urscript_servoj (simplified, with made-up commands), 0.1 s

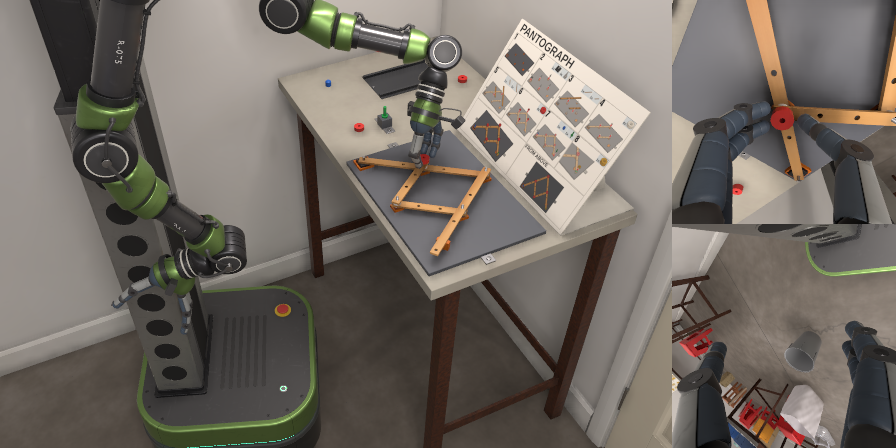R joints -14 -29 63 11 -105 14, -81 -238 718, -52 -11 -85, 85 -6 -52, 126, tips 0 -75 146, 12 74 147, -12 74 147. L joints -13 20 59 37 -95 67, 524 52 857, 0 0 -100, -56 -83 0, 30, tips 0 24 146, 12 -23 147, -12 -23 147. Torso joints 779. Base. Camera 290 -1223 1869, 2 73 -69, 100 -6 -4
right: servoj([-0.2449, -0.4993, 1.0983, 0.1923, -1.8394, 0.2463])
right: rq_move(0)
right: set_thumb([0.000, -0.075, 0.146])
right: set_index([0.012, 0.074, 0.147])
right: set_middle([-0.012, 0.074, 0.147])
left: servoj([-0.2270, 0.3573, 1.0234, 0.6412, -1.6542, 1.1667])
left: rq_move(195)
left: set_thumb([0.000, 0.024, 0.146])
left: set_index([0.012, -0.023, 0.147])
left: set_middle([-0.012, -0.023, 0.147])
set_torso([0.779])
set_base([0.000, 0.000, 0.0000])

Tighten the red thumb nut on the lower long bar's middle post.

right: servoj([-0.2426, -0.4987, 1.0978, 0.1897, -1.8399, 0.2454])
left: servoj([-0.2188, 0.2366, 1.1981, 0.7012, -1.3532, 1.6248])
left: rq_move(194)
